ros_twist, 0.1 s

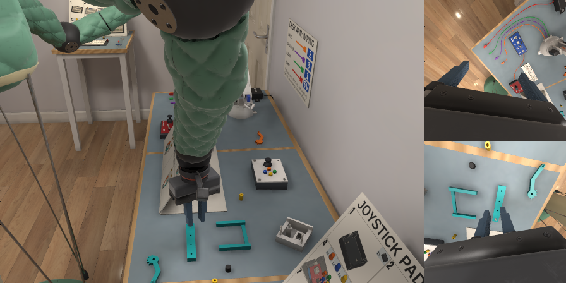R 298 -533 897, 0 0 -100, -95 30 0, 22. L 906 236 1119, 2 1 -100, 0 -100 -1, 110. Base. Camera -167 -1056 1503, 62 62 -49, 71 -70 0

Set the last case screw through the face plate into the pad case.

right_twist: {linear: {x: 0.093, y: 0.155, z: -0.051}, angular: {x: 0.01, y: -0.01, z: 1.06}}
right_gripper: {position: 0.022}
left_twist: {linear: {x: 0.004, y: 0.001, z: -0.004}, angular: {x: 0.00, y: 0.00, z: 0.00}}
left_gripper: {position: 0.110}
cmd_vel: {linear: {x: 0.000, y: 0.000}, angular: {z: 0.00}}
